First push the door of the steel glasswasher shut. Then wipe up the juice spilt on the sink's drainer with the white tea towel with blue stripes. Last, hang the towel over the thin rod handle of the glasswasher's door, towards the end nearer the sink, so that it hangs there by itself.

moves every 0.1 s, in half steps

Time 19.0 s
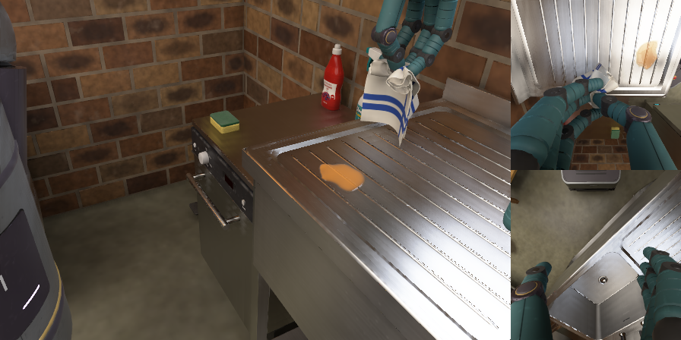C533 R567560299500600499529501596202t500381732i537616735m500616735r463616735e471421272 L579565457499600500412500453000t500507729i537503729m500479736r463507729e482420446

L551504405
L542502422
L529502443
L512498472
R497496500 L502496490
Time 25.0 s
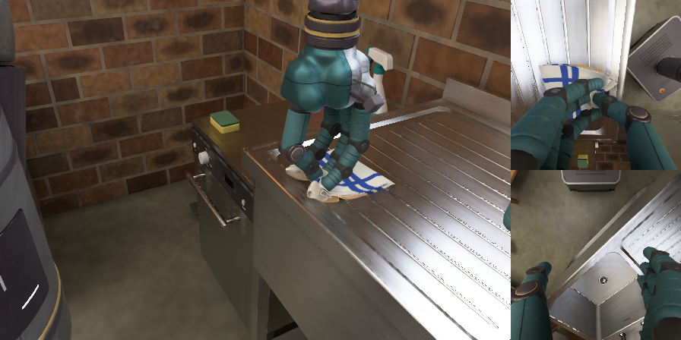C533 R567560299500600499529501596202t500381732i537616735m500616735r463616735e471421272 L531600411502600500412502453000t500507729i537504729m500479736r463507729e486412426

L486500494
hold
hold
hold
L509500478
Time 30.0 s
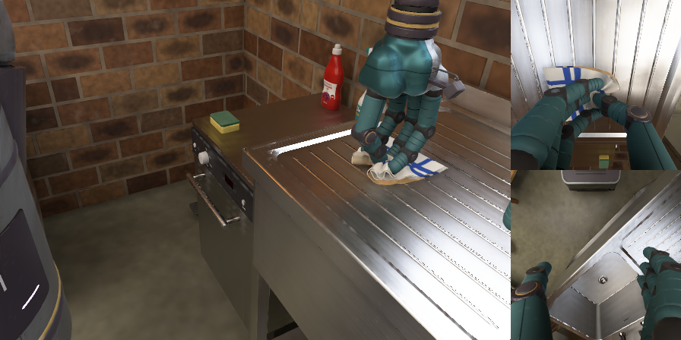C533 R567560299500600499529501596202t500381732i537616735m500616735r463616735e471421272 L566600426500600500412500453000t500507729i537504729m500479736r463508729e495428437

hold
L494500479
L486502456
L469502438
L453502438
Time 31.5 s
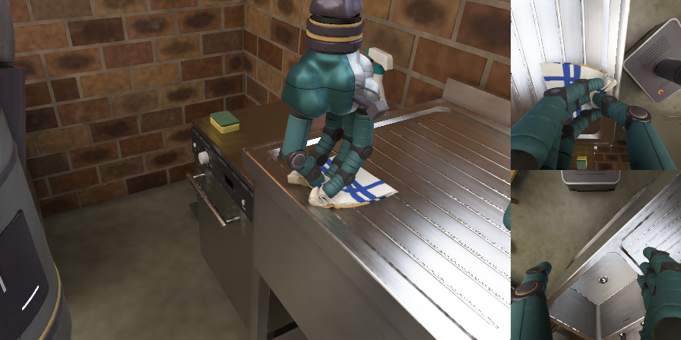C533 R567560299500600499529501596202t500381732i537616735m500616735r463616735e471421272 L532600409502600500411502454000t500507729i537504729m500479736r463508729e487412424

L515502560
L549500553
L568502543
L574502541
R497498497 L572500539
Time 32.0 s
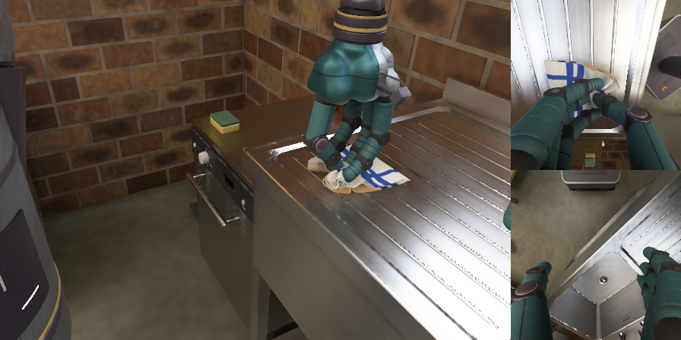C533 R567560299500600499529501596202t500381732i537616735m500616735r463616735e471421272 L545600420500600500412500453000t500507729i537504729m500479736r463508729e488417433

L574502541
L572502539e525544526
L571502538
L561502533
R497496500 L549502528
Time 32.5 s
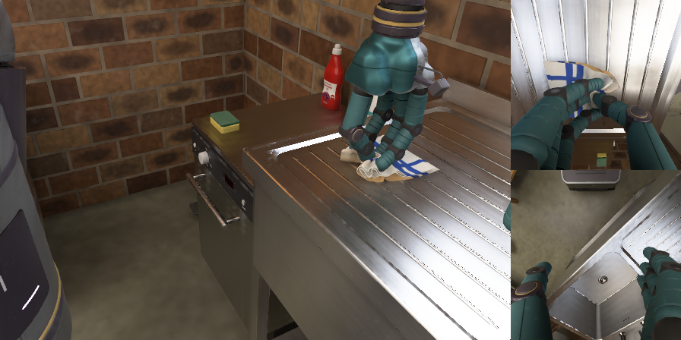C533 R567560299500600499529501596202t500381732i537616735m500616735r463616735e471421272 L562600429499600500412499453000t500507729i537504729m500479736r463508729e492426439

L529502517
hold
hold
hold
hold
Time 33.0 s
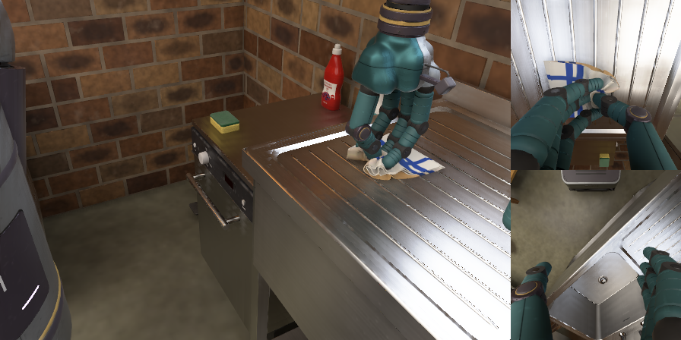C533 R567560299500600499529501596202t500381732i537616735m500616735r463616735e471421272 L565600431500600500412500453000t500507729i537504729m500479736r463508729e493427439

hold
L479502487
L457502469
L435502451
L423502444
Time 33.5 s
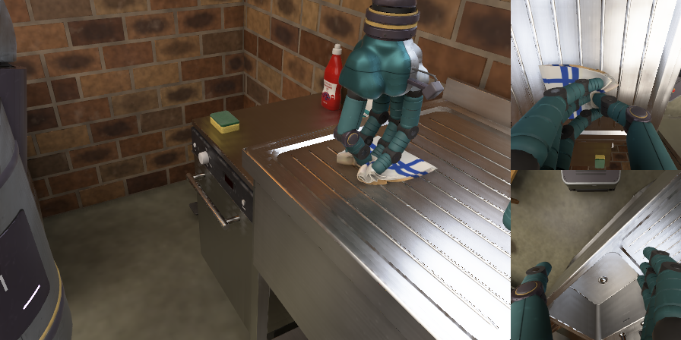C533 R567560299499600499529501596202t500381732i537616735m500616735r463616735e471421272 L557600424502600500412502453000t500507729i537504729m500478736r463508729e491423437

L414502446
L411502449
L411502452
L415502451
L435502443
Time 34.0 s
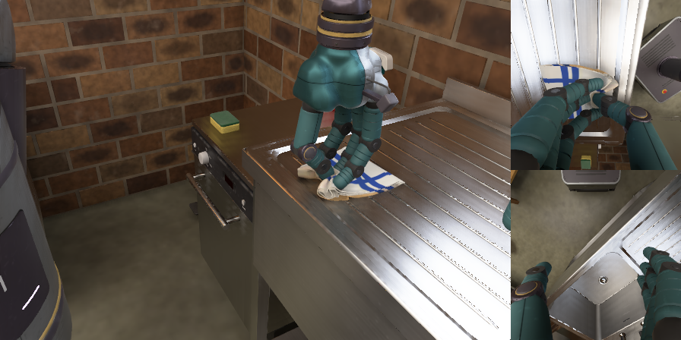C533 R567560299499600499529501596202t500381732i537616735m500616735r463616735e471421272 L536601412502600500412502453000t500507729i537504729m500478736r463508729e487414428

L460502436e516502474
L507502446
R499498499 L548502469
L575502501
L583502530
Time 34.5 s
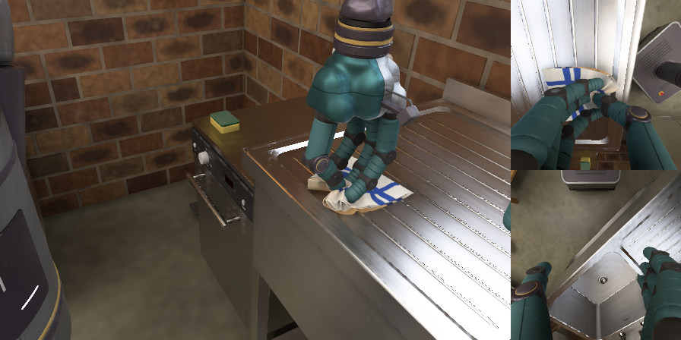C533 R567560299500600499529501596202t500381732i537616735m500616735r463616735e471421273 L543601404500600501412501453000t500507729i537504729m500479736r463508729e491416423

L585502544
L583502548
L573502552
L553502554
L503502538
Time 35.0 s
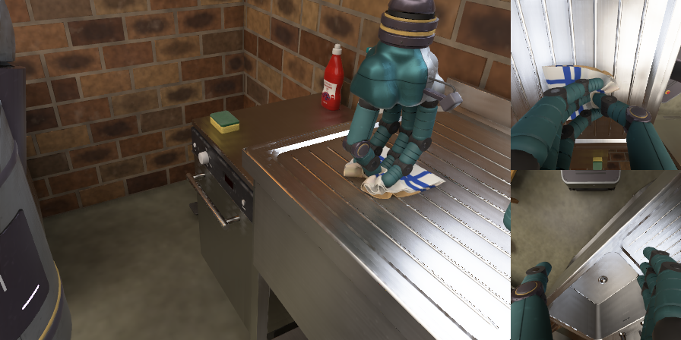C533 R567560299500600499529501596202t500381732i537616735m500616735r463616735e471421272 L561600416499600500411499453000t500507729i537504729m500479736r463508729e495424432

L453502514
L420502487
L411502466
L411502455e491478476
L414502455
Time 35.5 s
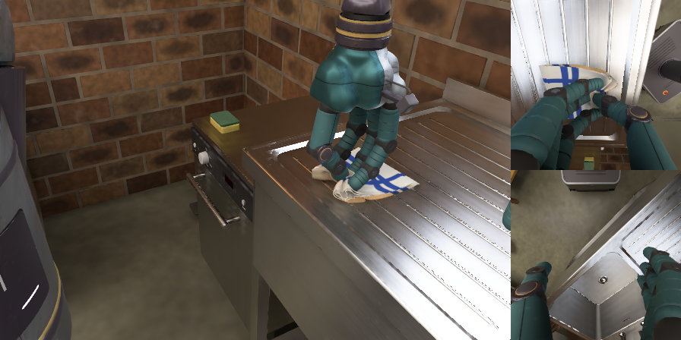C533 R567560299500600499529501596202t500381732i537616735m500616735r463616735e471421272 L542601411502600500412502453000t500507729i537504729m500478736r463508729e489416429

L425502461
L439502470
L464502482
hold
hold
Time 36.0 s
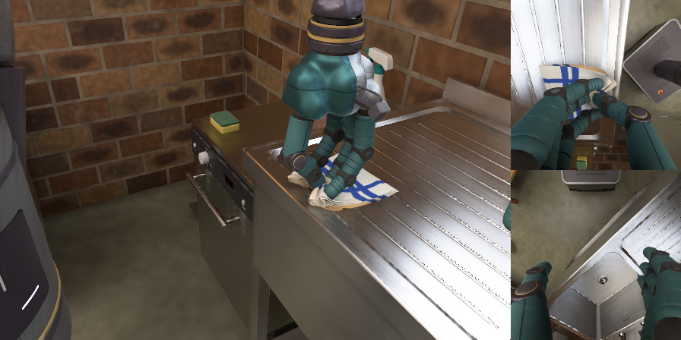C533 R567560299500600499529501596202t500381732i537616735m500616735r463616735e471421272 L533601406502600500412502453000t500507729i537504729m500478736r463508729e487412423

hold
L494476503
L491448508
L491414511
L490396515
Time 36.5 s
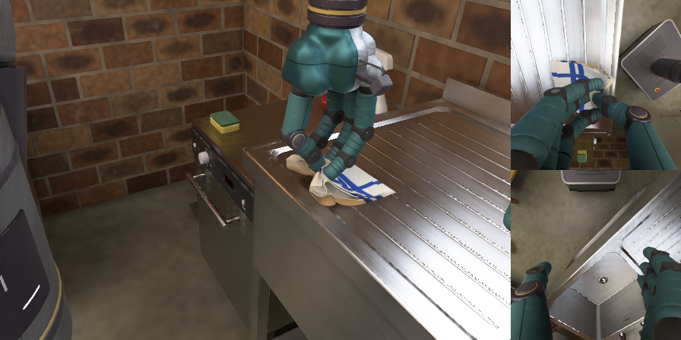C533 R567560299499600499529501596202t500381732i537616735m500616735r463616735e471421272 L531589408501600500412501453000t500507729i537504729m500478736r463508729e479407426

L486388524
L479392533
L469408554
L458426572
L449452589
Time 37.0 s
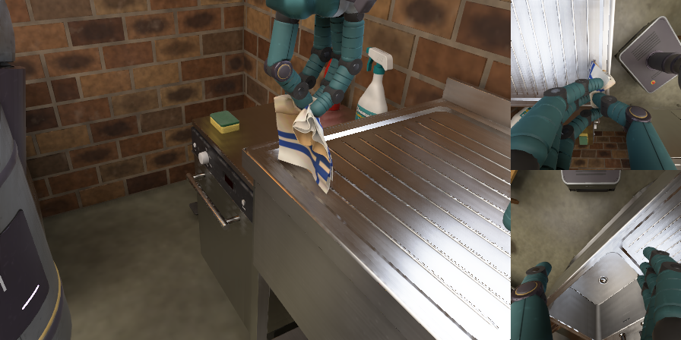C533 R567560299499600499529501596202t500381732i537616735m500616735r463616735e471421272 L524566421501600500411501454000t500507729i537504729m500478736r463508729e454394431

L443472597
L439490601
L439496601
L439500601
L439502601
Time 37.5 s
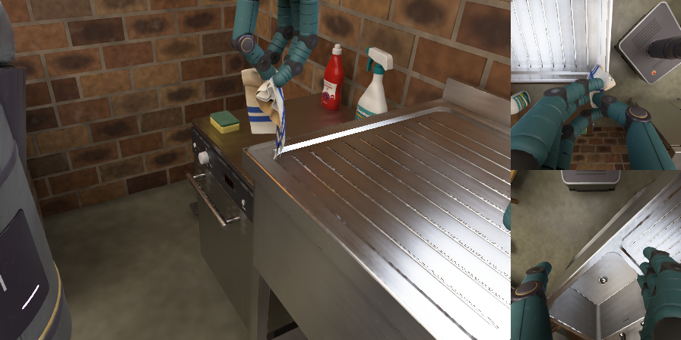C533 R567560299500600499529501596202t500381732i537616735m500616735r463616735e471421272 L509565447501600499411500454000t500507729i537504729m500478736r463508729e440390435

L436508598503500500500
L435518594
L433530590506500497500
L432540586507500496500
L430552577507500493500
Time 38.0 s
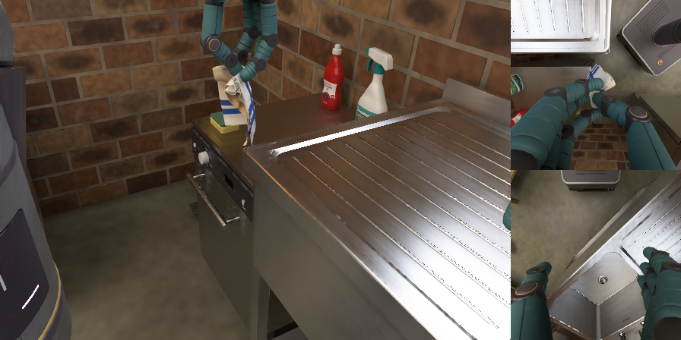C533 R567560299500600499529501596202t500381732i537616735m500616735r463616735e471421272 L493573471504600501411504454000t500507729i537504729m500478736r463508729e438391439

L430558568507500493500
L439560555507500493500
L449556542507498493500
L455552534507498493500
L459544527506500495500
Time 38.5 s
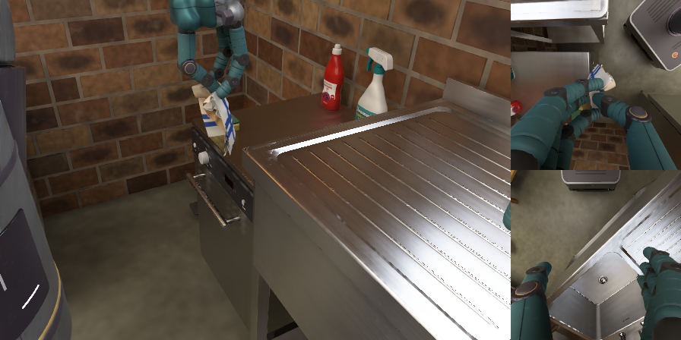C533 R567560299500600499529501596202t500381732i537616735m500616735r463616735e471421272 L480589484510599505412511454000t500506729i537504729m500478736r463508729e441398449

L465538524506500495500
L471534522504500493500
L471536519504500493500
L471536519504500493500
L474538516503500492500
